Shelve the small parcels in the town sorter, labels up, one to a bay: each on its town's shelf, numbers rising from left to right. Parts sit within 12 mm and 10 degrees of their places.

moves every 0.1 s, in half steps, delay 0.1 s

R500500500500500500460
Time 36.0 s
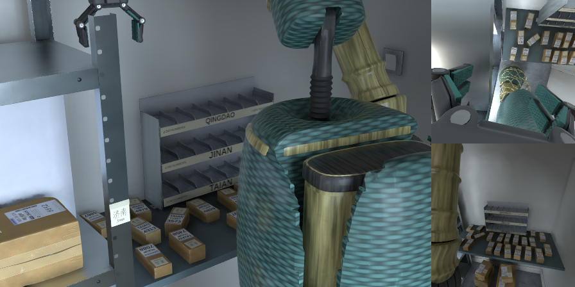C521 R438567586499600500591501541112e556520608

R516500519500500500460
R538500552500500500460
R556498576500500500460e558502547
R562498583500500500460e562506552
R555500577500500500460e558506545
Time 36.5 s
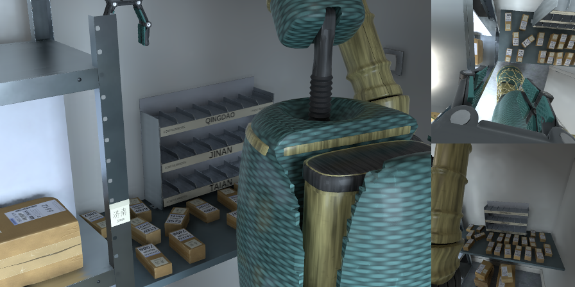C521 R447566598499600500591501541072e564520613

R548500565500500500460e551506535
R540498552e541506526
R531500544501500498460e530506521
R519500528501500498460
R506500510501500498469
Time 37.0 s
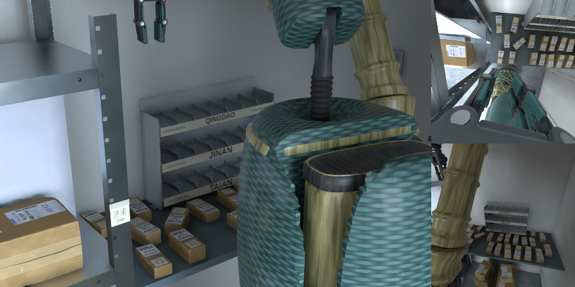C521 R458567614499600500591501541023e577522623

hold
hold
R500500500
hold
hold
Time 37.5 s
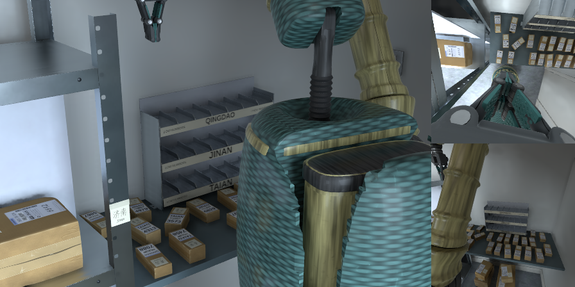C521 R459567614499600500591500541000e578522624

hold
hold
hold
B495500501
B483500503
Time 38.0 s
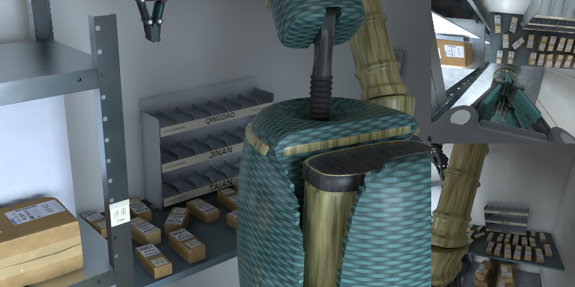C521 R459567614499600500591500541000e578522624

B468500505
B456500506
B450500507
B451500507
B459500507
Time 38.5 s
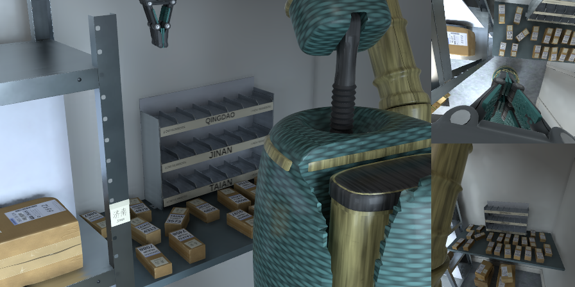C521 R466566592499600500590500543000e583522607

B472500505
B487500502
hold
hold
hold
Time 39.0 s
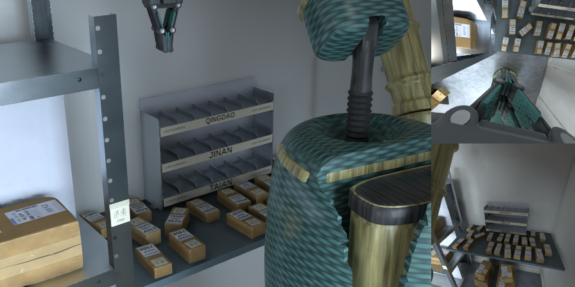C521 R468567583499600500590500544000e587522596

hold
hold
hold
hold
R500500500
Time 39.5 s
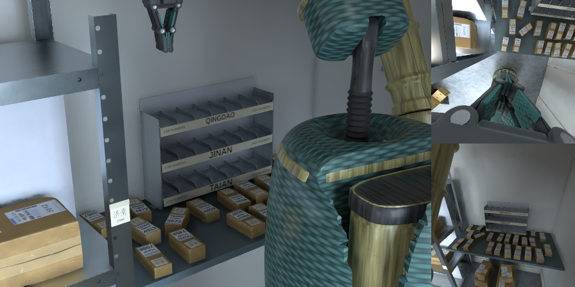C521 R469567583499600500590500544000e587522596

R500502506
R497508518500502500500e500508515
R496514528499502502500e499514525
R495518536497502501500e501518530
R497522543497504501500e500524534
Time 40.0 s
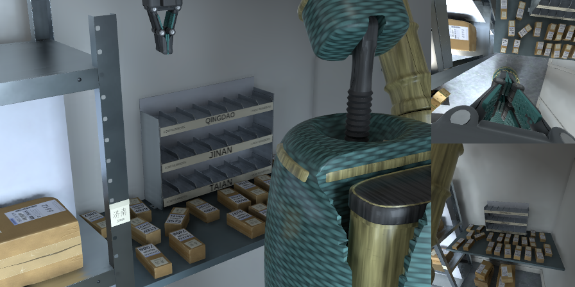C521 R468569588499600500590501543000e587524599

R496528553499506502500e502528540
R494534561499506504500e502532547
R493540569497506503500e501538552
R496548574497506501500e500544554
R497554579497508501500e503548557
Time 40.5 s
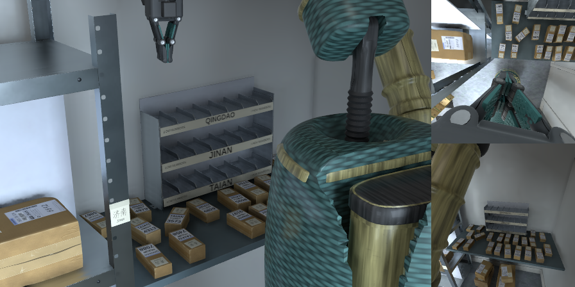C521 R467578604497600497592504538000e587532611

R497560583497508501500e505552560
R499568585497508501500e504558562
R500576588497510501500e508564561
R504582589499510502500e508568561
R506588588499510502500e511570560
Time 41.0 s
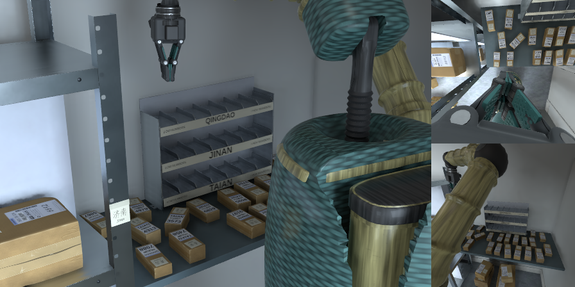C521 R466597628495600495595506530000e588547628

R509594586497510501500e512572556
R511598585498510499500e511574554
R515602582499510497500e514576550
R518604577501510498500e515578546
R522604572501510498500e518578543
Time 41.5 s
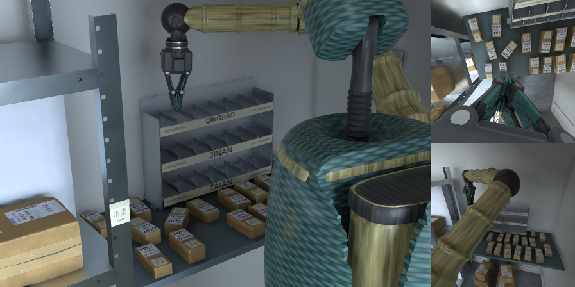C521 R469624652495600493598506520000e591568643

R524604566499510497500e517576539
R523602560499510497500e519572533
R525600554501510498500e518568529
R527594548501508498500e520562525
R527588540501506496500e516560522
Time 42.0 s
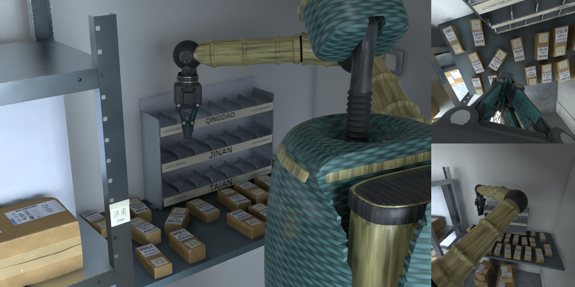C521 R476652670497600492599504511000e595589654

R525582535501506496500e517556518
R524574530501506498500e516550515
R522566524501506498500e513542512
R519556519501504496500e510538509
R516542515501504498500e508528507
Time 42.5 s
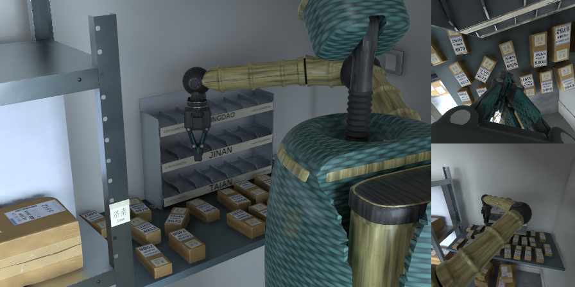C521 R483673678499600492600501505000e600604658

R512532510e509520505
R508520507501502498500e503514503
R504510501e499508502
R500502500500500500500
hold
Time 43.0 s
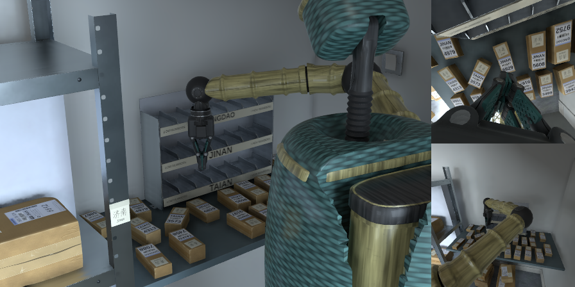C521 R485680681500600492600500503000e601609660

hold
hold
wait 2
R499498497
hold
R499500497
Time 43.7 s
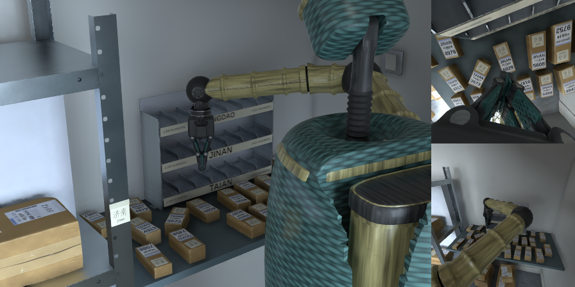C521 R485680680500600492600500503000e601609660

hold
hold
R537484503496498499500
R577468509492498500500e571492501
R599460512489498501500e590494499
R603464513487498500500e589494496
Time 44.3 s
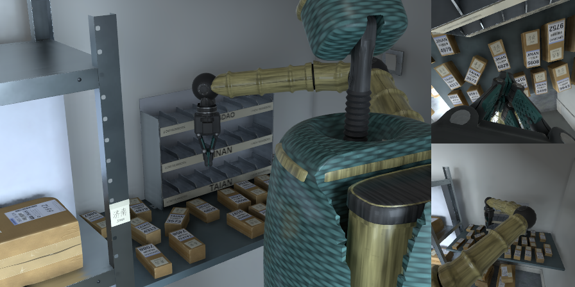C521 R493676681501599489600500504000e609608660

R601464512488498498500e586494493
R599462512488498498500e587496489
R601462510486496498500e581500487
R603464513486496498500e578496484
R591470511488498498500e570498484
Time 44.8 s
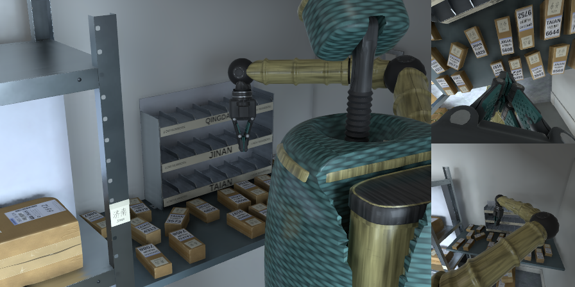C521 R520666685501598479600501507000e633607658

R577472507490498497500e557500486
R563476505492498498500e543500488
R546482506494498498500
R524492503
R508496500
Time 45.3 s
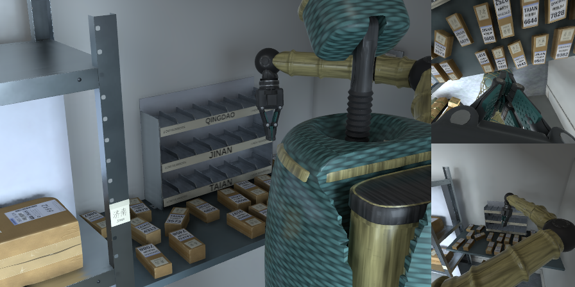C521 R540660687502596471600501509000e648606654

hold
hold
R505510531504490499500
R512522564508478500500
R513528579510472501500e481516509
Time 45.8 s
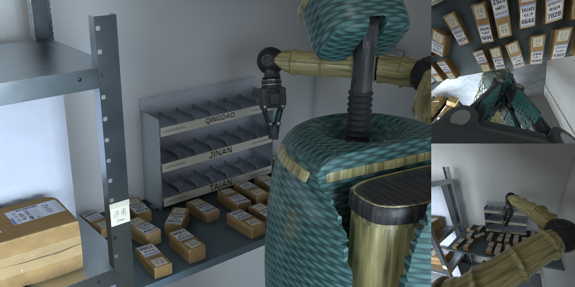C521 R542660690503596472599500512000e648606654

R513530581511470504500e482522509
R515532582513470504500e483514507
R515532582513470504500e483514507
R513532581513470504500e483518507
R511530579513472506500e486516506
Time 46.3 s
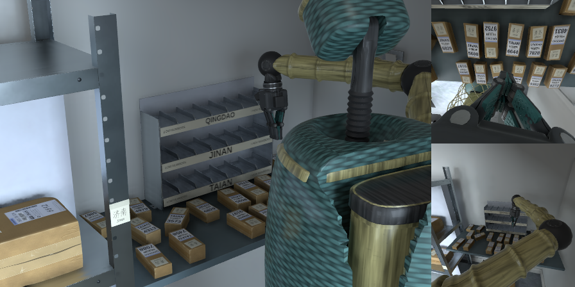C521 R546667710506598482593500536000e642610656

R512526569511474505500e488512505
R511522558509478505500e490514505
R507518546509484505500e492510504
R504512535508488502500e496506501
R502506520504492501500e498504499
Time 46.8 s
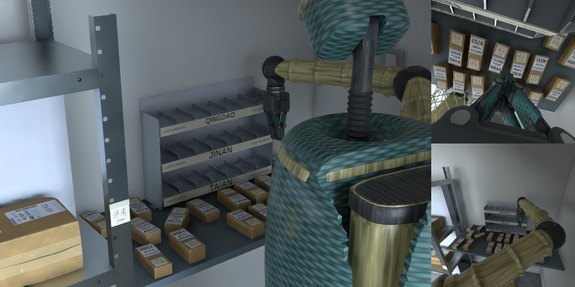C521 R549675731505600492582501558000e639614658

Re500504500
hold
hold
R525512522504500501540
R553526546505500504540
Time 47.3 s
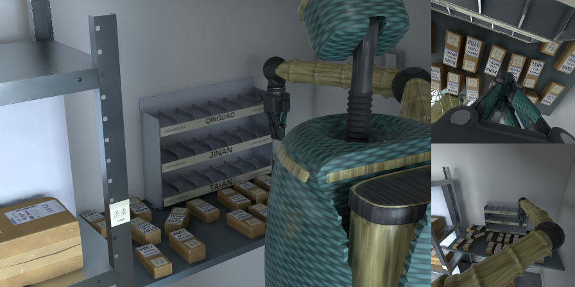C521 R550676733504600494580500561000e638615658

R566534558512502510540e544526493
R569538561519504514540e560530487
R567536560522502515538e564528484
R565534560524502516500e565528480
R567536560524504518500
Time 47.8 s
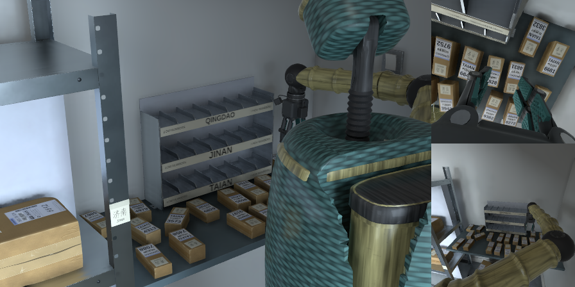C521 R567685749495600507580500559065e649621656

R569538561524504518500
R567536560524504516500
R563534559524502516500e545536484
R557530553521502515500
R551526545519502512500
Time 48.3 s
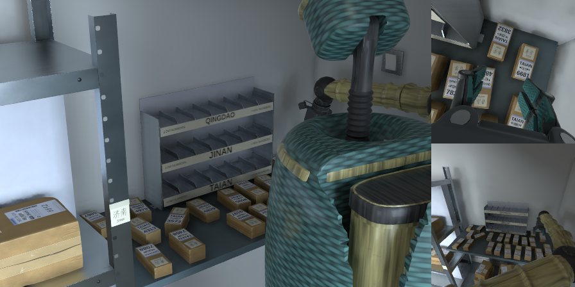C521 R585695766481594527582500557075e663629651

R537520535516502509500
R530514526513502506500
R514506515507502504500
hold
hold
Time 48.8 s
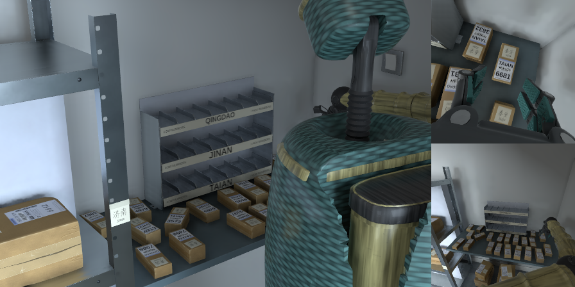C521 R595701775474589538583500556075e668633649

hold
hold
R500540500502498501500e497520501
R501578503e493538502
R501584503e487540507
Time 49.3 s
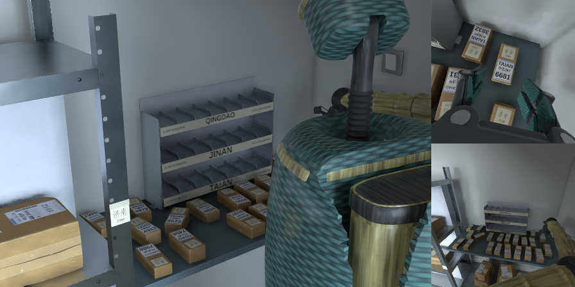C521 R595701775474588539583500556075e668635649

R500564500
R499538497
R499522496
R499508497
hold
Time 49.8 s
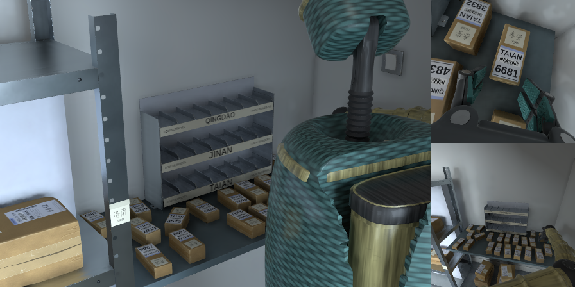C521 R595720775473588539583500556075e666642650

hold
R498498499
R498498499500500500460
R499498497500500500460
R499498497500500500460
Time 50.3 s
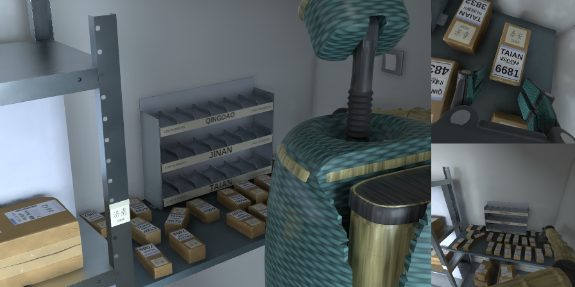C521 R595720776473588539583500556073e665642650

R498498499500500500460
R498492499500500500490
R498458499500500500490
R497420495500500500490e517472493
R488410471
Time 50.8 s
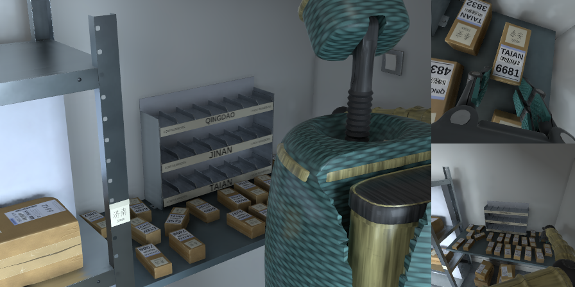C521 R595717776473588539583500556055e666640650

R473430444
R463460424500498500500
R455486409e546486474
R453498402500498500500e541496477
R451502401e534496479
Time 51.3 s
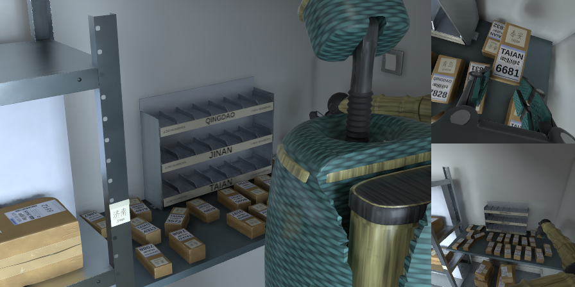C521 R589702762473588539582500557055e677632644

R444504403e524494484
R438504408497498501500e513496491
R433502412e500498500
R428502415498498499500e489498507
R424504420e484496510
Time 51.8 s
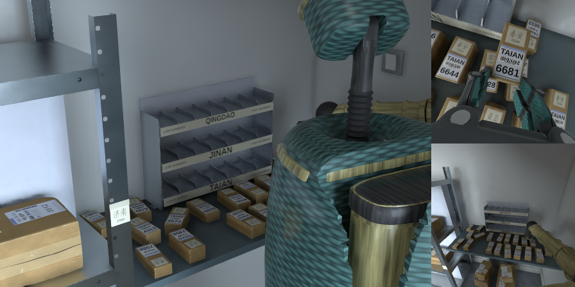C521 R572703734473588539582500557055e682631641

R421502425500498500500e476500516
R418502427
R419502431499498502500
R424504441
R434500450500498500500e460504521
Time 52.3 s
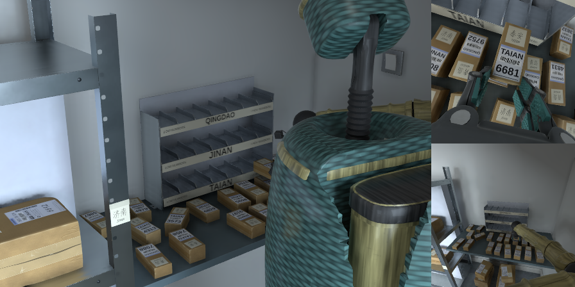C521 R553704715473588538581500558055e675630645

R447502461500498500500
R459502471
R478498485
hold
hold
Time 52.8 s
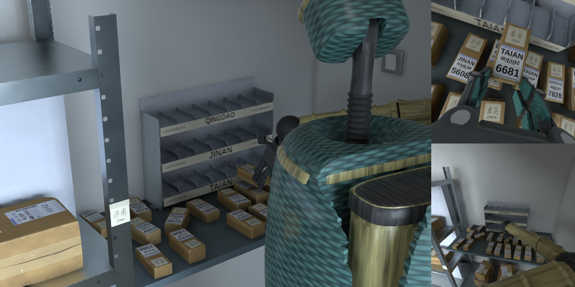C521 R538705704472588538581500559055e667630649

hold
hold
R472504535
R447510571e434512530
R434514586e418516533
